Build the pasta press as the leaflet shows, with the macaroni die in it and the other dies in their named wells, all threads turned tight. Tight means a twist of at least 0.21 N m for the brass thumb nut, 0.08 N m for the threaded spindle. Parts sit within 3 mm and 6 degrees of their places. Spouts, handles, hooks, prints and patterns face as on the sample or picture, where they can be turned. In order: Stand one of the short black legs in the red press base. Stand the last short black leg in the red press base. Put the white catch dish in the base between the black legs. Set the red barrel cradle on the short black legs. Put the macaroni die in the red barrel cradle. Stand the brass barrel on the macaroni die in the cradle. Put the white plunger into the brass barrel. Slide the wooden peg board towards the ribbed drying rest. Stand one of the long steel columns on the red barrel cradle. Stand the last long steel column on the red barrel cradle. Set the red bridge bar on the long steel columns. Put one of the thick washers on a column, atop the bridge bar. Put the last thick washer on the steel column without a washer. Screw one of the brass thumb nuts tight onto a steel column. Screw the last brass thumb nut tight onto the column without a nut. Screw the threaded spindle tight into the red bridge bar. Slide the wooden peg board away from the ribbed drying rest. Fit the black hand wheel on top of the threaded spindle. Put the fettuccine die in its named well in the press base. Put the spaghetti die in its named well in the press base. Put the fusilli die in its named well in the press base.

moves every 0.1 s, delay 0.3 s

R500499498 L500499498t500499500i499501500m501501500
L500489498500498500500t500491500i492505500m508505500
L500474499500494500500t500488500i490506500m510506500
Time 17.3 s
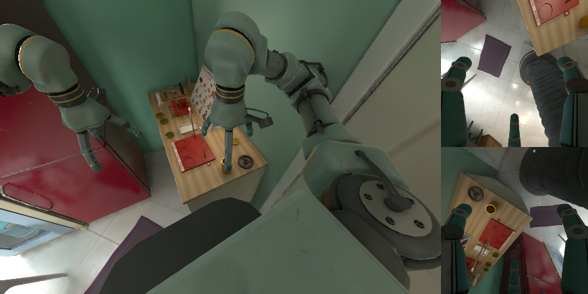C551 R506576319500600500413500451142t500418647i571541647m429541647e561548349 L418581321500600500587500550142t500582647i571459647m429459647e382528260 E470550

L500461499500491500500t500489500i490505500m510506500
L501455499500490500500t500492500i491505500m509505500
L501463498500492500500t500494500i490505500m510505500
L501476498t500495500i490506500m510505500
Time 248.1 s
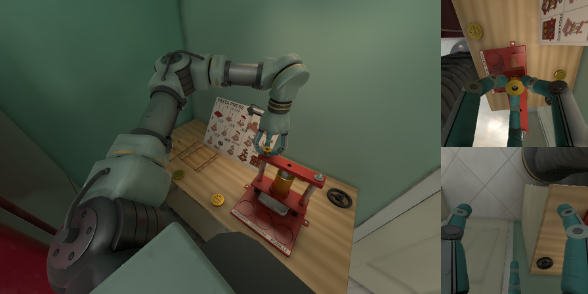C540 R618597244500600500459500591142t500418647i571541647m429541647e633557178 L541579344500600502537498593024t500520646i517490645m482491645e471521352 E544539

L499499500500573500500
L499499500500573500500
L499499500500573500500
L499499499500573500500
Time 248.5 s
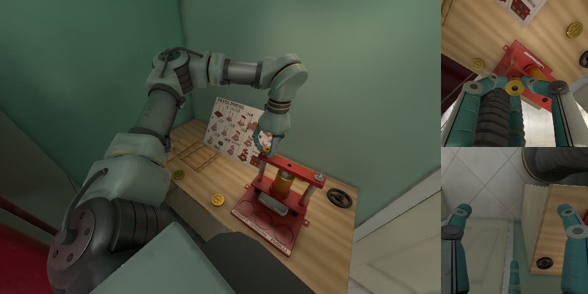C540 R618597244500600500459500591142t500418647i571541647m429541647e633557178 L541579344501600501592499538024t500520646i517490645m482491645e470519352 E544539

L499499499499573500500
L499499499499574500500
L499499499500574500500
L499499499500574500500i486515490m517512490
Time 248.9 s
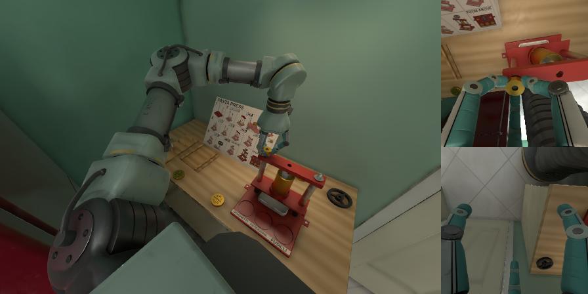C540 R618597244500600500459500591142t500418647i571541647m429541647e633557178 L541579345501600500592499461024t500521646i517490645m482491645e470518351 E544539

L499499499500573500500
L499499499500573500500
L499499499500573500500
L499499499500573500500
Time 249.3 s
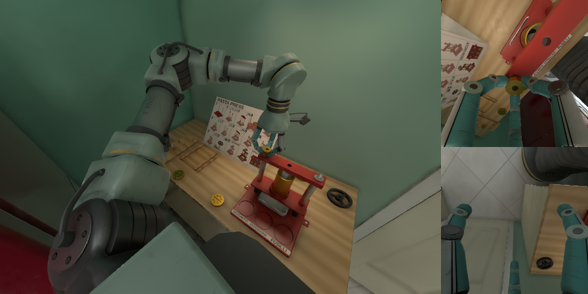C540 R618597244500600500459500591142t500418647i571541647m429541647e633557178 L541579344501600498536498407024t500521646i517490645m482491645e470517350 E544539

L499499499500570500500
L499499499500551500500
L499499499500530500500
hold
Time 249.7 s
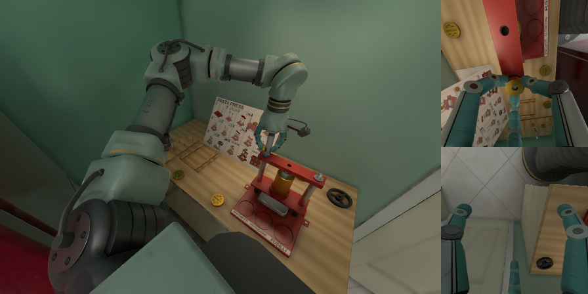C540 R618597244500600500459500591142t500418647i571541647m429541647e633557178 L541579345499600498459498409024t500520646i518490645m483490645e471515350 E544539

hold
hold
hold
L498499499500498500500t500487494i488510493m512510493
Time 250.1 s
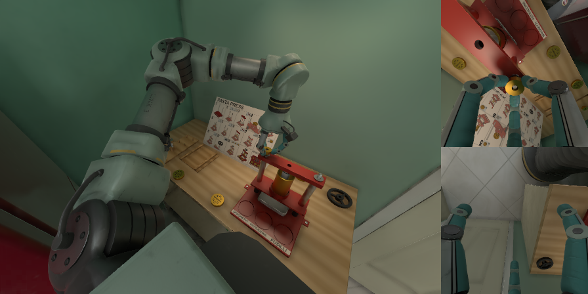C540 R618597244500600500459500591142t500418647i571541647m429541647e633557178 L541579345499600499423498436024t500521646i518490645m483490645e472514349 E544539

L498499499500495500500t500496498i496504498m504504498
L498499499500486500500t500501500i501500500m499500500
L498499499500473499500t500502500i502499500m498499500e500500500
L498499499500457499500t500503500i502499500m497499500
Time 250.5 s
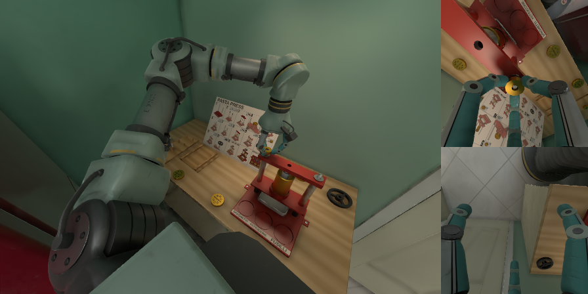C540 R618597244500600500459500591142t500418647i571541647m429541647e633557178 L541579345498600499423498436025t500521646i518490645m482490645e472514349 E544539

L498499499500443499500i502499500
L498499500501434500500
L499499500501430500500
L499499499501428500500
